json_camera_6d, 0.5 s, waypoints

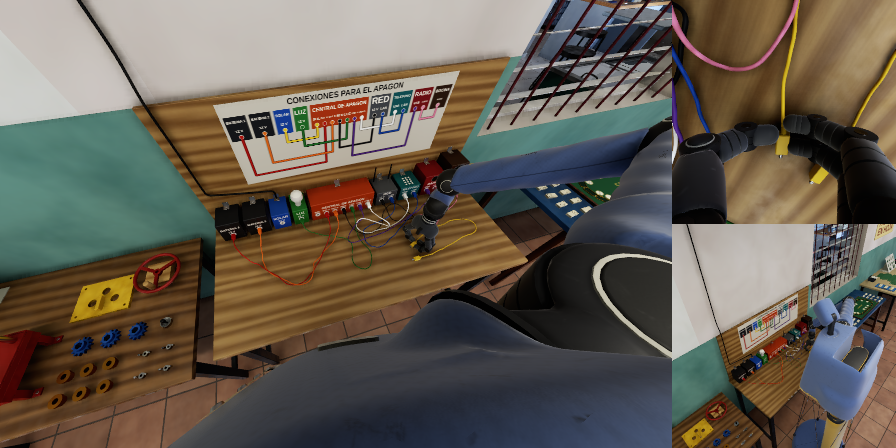R 358 88 1016, -2 60 80, 66 61 -44, 6, tips 0 -17 157, 15 8 158, -15 15 159. Base. Head -20 54. Camera 879, 0 -58 -81
{"arm": {"position": [0.358, 0.088, 1.016], "rotation": [0.752, -0.519, 0.406, 0.659, 0.611, -0.438], "gripper": 0.006, "thumb": [0.000, -0.017, 0.157], "index": [0.015, 0.008, 0.158], "middle": [-0.015, 0.015, 0.159]}, "base": [0.000, 0.000, 0.000], "head": [-0.349, 0.944]}

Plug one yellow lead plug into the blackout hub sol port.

{"arm": {"position": [0.309, 0.039, 0.955], "rotation": [0.875, -0.379, 0.301, 0.483, 0.717, -0.502], "gripper": 0.000, "thumb": [0.000, -0.007, 0.152], "index": [0.015, -0.001, 0.155], "middle": [-0.015, 0.007, 0.156]}, "base": [0.000, 0.000, 0.000], "head": [-0.349, 0.943]}
